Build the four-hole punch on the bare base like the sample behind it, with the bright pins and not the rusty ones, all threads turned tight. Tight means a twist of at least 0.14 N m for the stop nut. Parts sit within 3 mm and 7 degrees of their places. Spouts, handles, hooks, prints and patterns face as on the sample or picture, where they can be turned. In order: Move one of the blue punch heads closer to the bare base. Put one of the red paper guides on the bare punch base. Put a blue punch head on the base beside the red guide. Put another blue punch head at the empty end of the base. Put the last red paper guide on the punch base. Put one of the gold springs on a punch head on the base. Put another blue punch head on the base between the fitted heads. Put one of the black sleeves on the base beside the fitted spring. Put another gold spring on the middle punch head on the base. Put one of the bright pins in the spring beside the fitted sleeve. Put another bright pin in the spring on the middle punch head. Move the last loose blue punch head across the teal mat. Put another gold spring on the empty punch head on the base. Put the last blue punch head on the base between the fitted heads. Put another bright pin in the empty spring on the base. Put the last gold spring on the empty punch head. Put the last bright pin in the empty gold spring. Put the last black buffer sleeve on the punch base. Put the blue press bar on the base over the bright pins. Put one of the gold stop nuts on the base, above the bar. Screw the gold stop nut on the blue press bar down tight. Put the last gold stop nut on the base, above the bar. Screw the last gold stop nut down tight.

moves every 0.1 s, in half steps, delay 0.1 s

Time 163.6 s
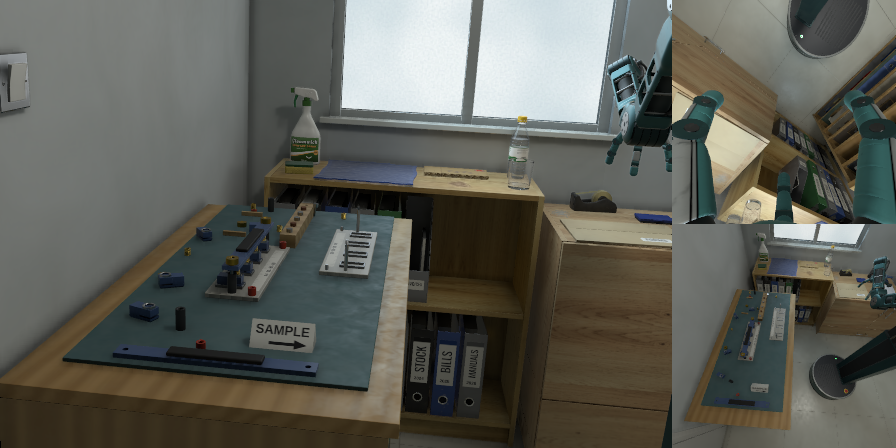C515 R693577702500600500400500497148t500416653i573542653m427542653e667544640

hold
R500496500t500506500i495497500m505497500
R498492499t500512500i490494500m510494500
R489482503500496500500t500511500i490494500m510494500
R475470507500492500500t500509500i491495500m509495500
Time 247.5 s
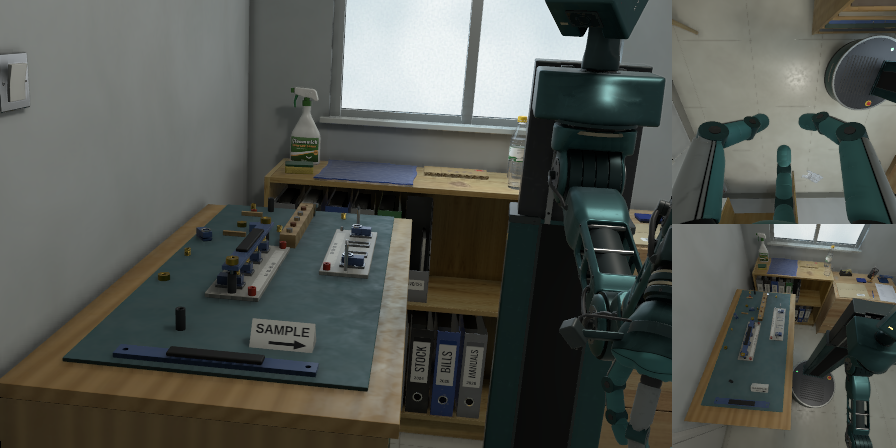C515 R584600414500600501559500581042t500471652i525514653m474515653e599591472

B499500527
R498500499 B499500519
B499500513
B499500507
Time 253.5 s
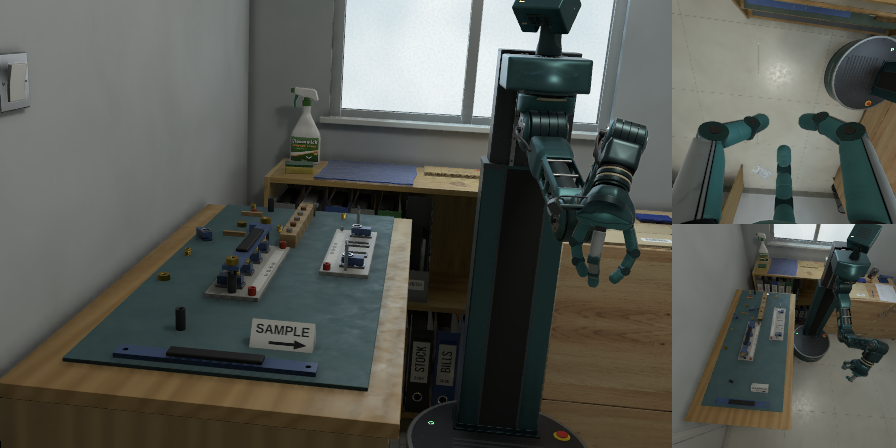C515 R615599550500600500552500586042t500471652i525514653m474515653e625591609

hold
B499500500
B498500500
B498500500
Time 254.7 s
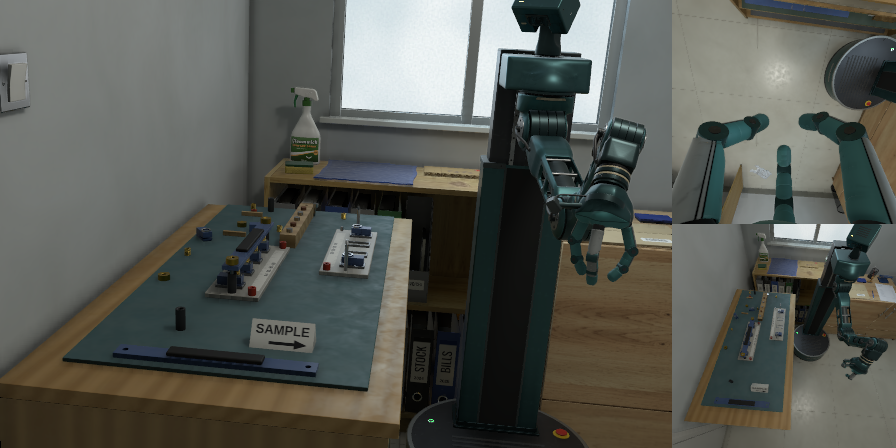C515 R616600553500600501552499586042t500471652i525514653m474515653e625591613

B495500500
B494500500
B494500500
B504500500
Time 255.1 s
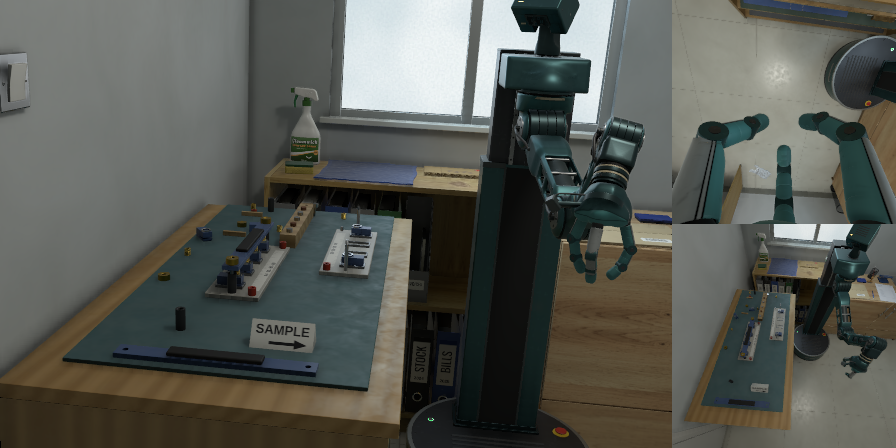C515 R616599555500600500552500586042t500471652i525514653m474515653e625591614

B510500500
B510500500
hold
hold
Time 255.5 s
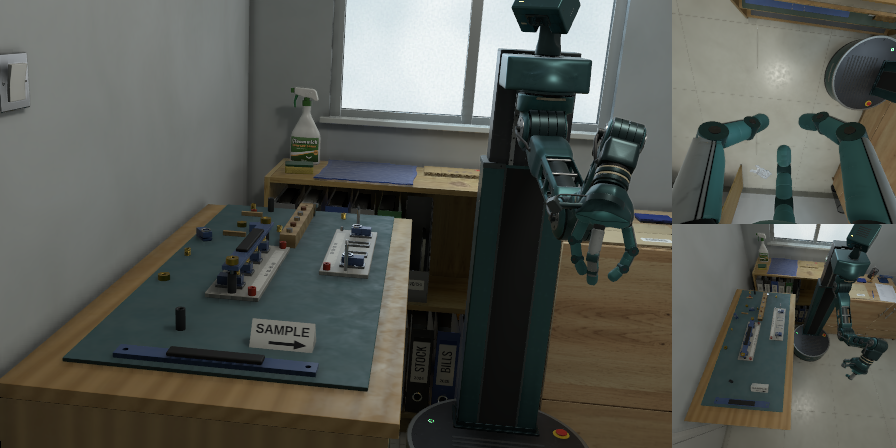C515 R616600552500600501552499586042t500471652i525514653m474515653e625591611

hold
hold
hold
hold
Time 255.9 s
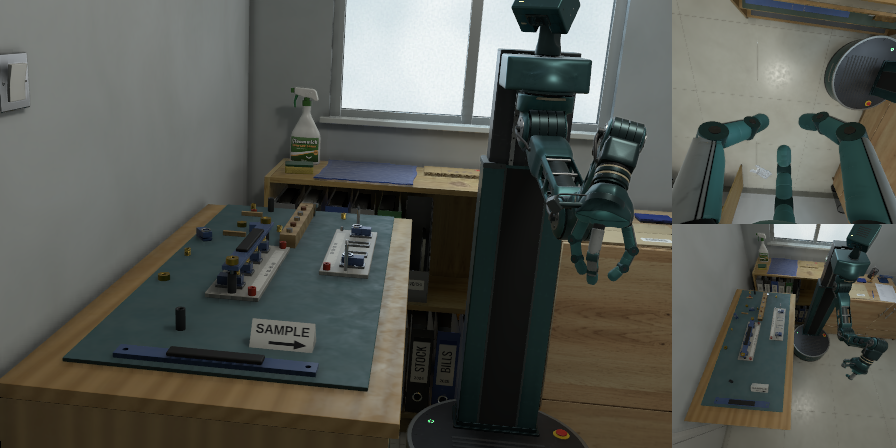C515 R616599552500600500552500586042t500471652i525514653m474515653e625591611

hold
hold
hold
hold
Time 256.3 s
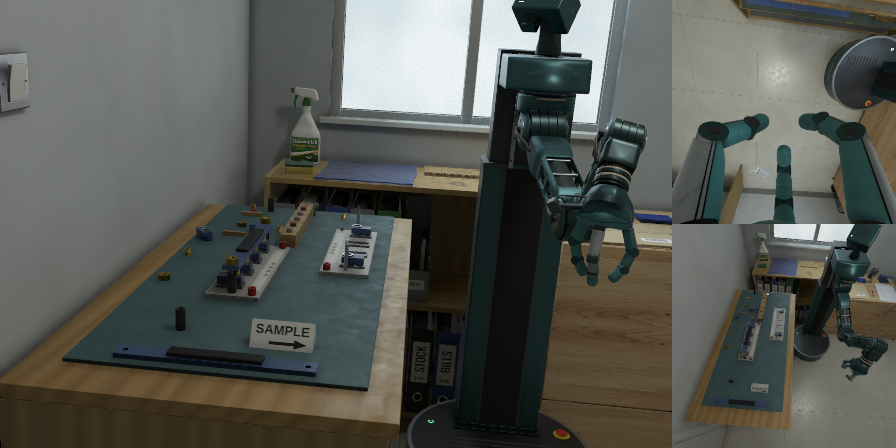C515 R616599552500600500552500586042t500471652i525514653m474515653e625591611

hold
hold
hold
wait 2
B502500500
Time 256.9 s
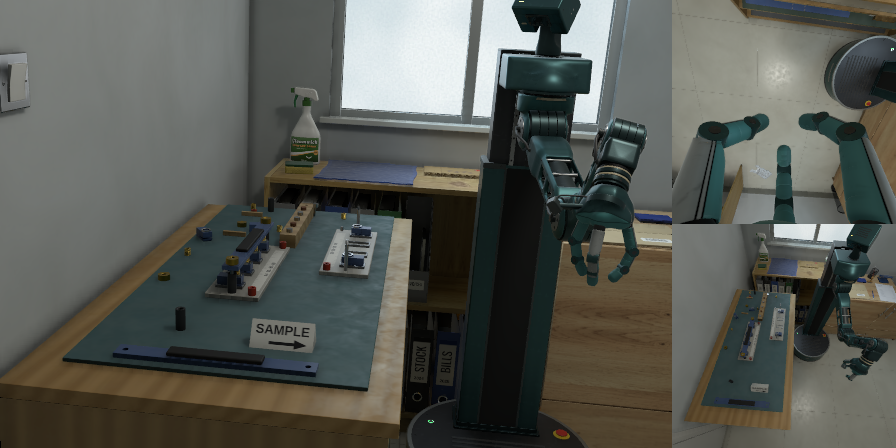C515 R616600552500600500552500586042t500471652i525514653m474515653e625591611

B505500500
B506500500
B504500500
Rt500504500i496498500m504498500 B499500500
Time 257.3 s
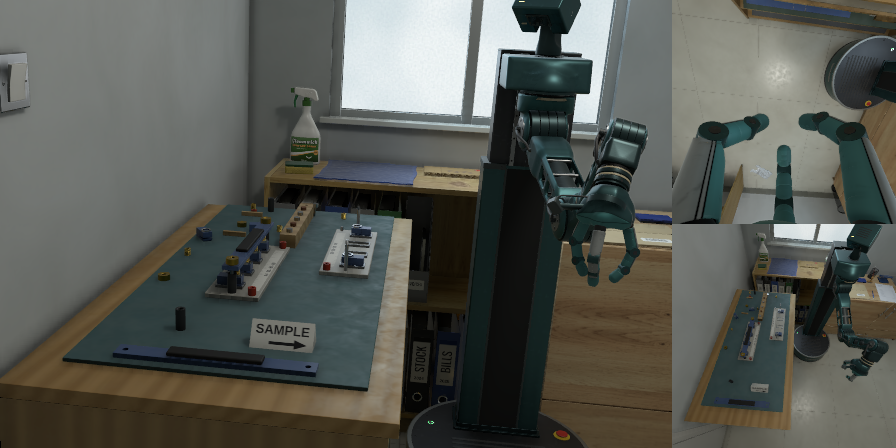C515 R615600550500600501552499586042t500471652i525514653m474515653e625591609

R501494503t500505500m505497500
R501488504t500505500i495497500m505497500
R499486502t500502499i497498499m503498499
R499492497t500505498i493496497m507496497
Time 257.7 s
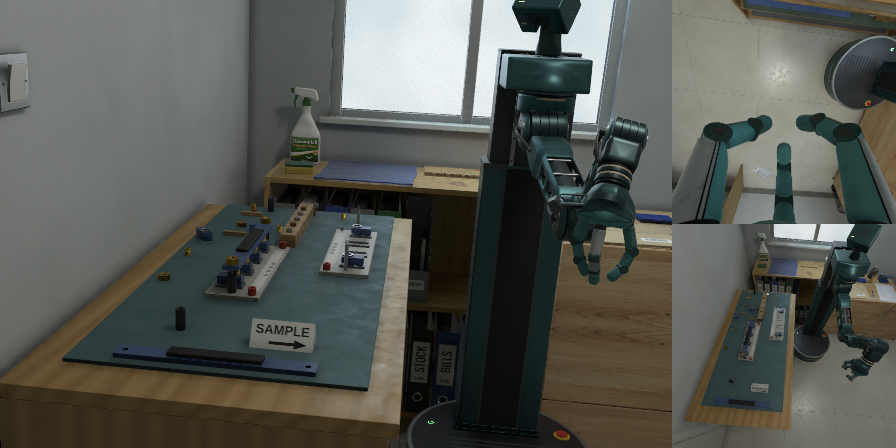C515 R616598551500600500552500586032t500476652i521512653m479512653e625590609

R499502497t500501500i499500500m502499499
R500508500t500503500i496498499m504498499
R501510503t500503499i496498498m505497498
R500508500t500499501i502501501m498501501
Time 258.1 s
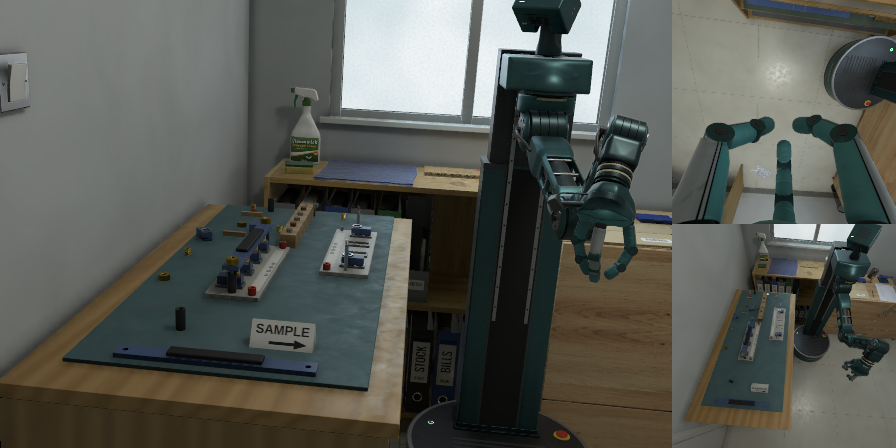C515 R615598551500600501552499586025t500478652i518510651m482510651e625590609

R501506498t500498501i503502502
hold
hold
hold
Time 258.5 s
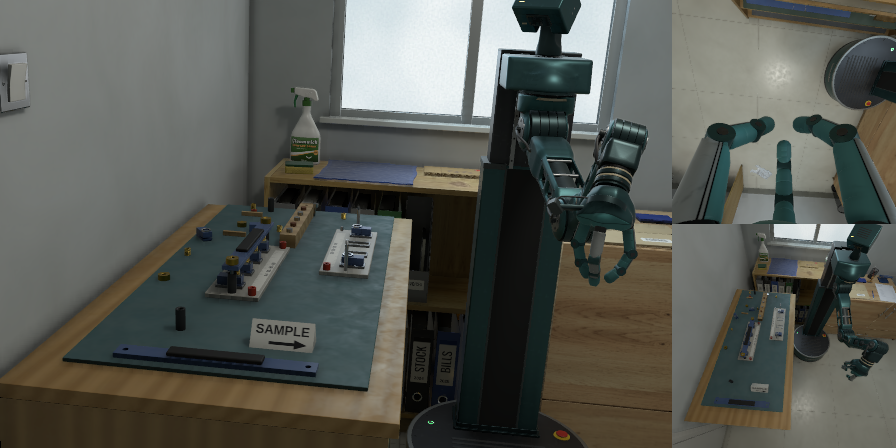C515 R616600551500600501552499586028t500478652i519511653m481511652e625591610

hold
hold
B500500498
B500500492
B501500484
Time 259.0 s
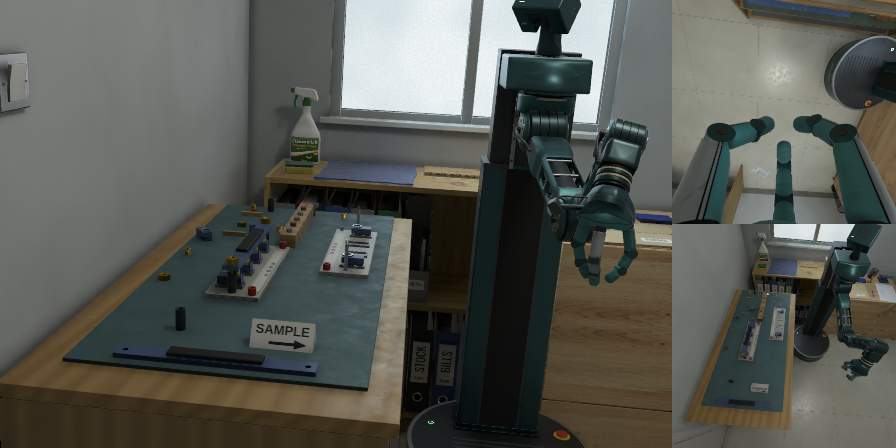C515 R615600551500600501552500585028t500478652i519511653m481511652e624591610

B501500476
R496500501 B502500468
B502500461
B502500455
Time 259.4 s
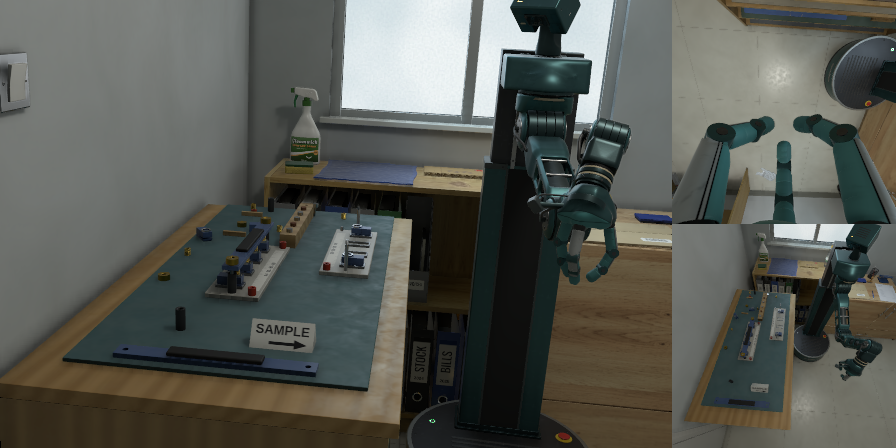C515 R602599552500600500559500581028t500478652i519511653m481511652e615591610

B503500449
B503500444
R498500499 B503500438
B504500433
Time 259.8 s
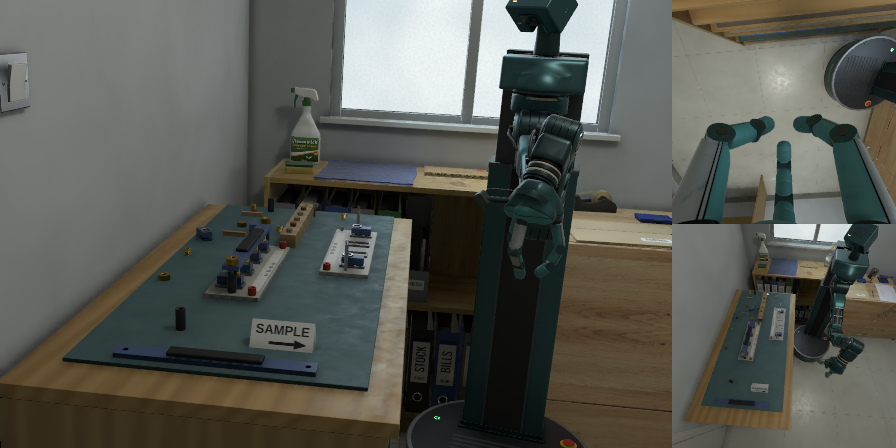C515 R578600556500600501570499571028t500478652i519511653m481511652e599591612

B504500428
B504500424
R499500502 B504500421
B505500418
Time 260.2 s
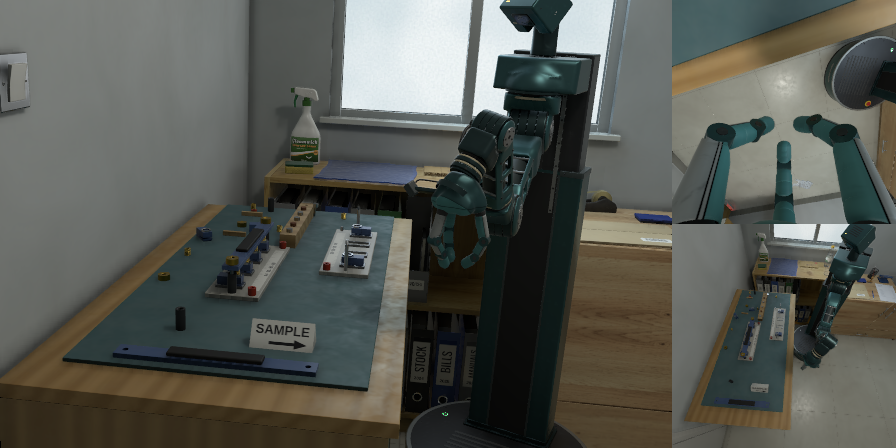C515 R546600569500600500584499554028t500478652i519511653m481511652e578591619

B505500416
B505500415
B505500414
B505500415
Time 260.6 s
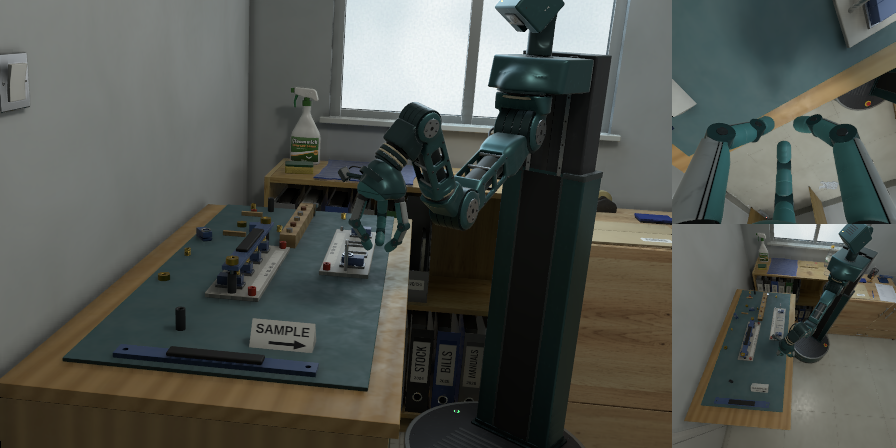C515 R514600592501600500595499532028t500478652i519511653m481511652e557591633

B505500415
B505500416
B504500418
B504500421
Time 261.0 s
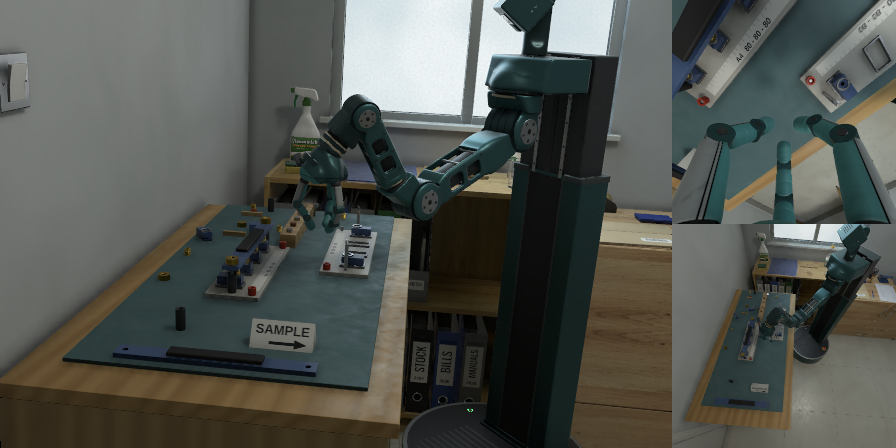C515 R491600618501600500599499510028t500478652i519511653m481511652e543591646

B504500425
B504500429
B504500435
B504500440
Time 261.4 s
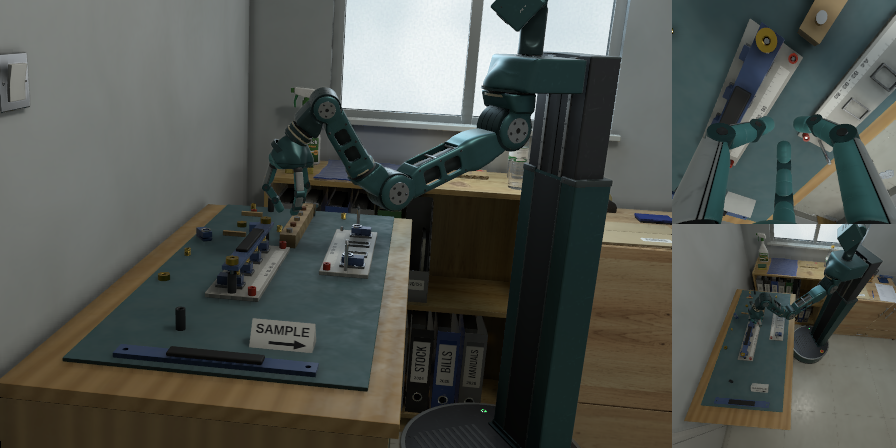C515 R472600653501600500599499485028t500478652i519511653m481511652e529591669

B504500445
R501500498 B503500451
B502500458
B502500465
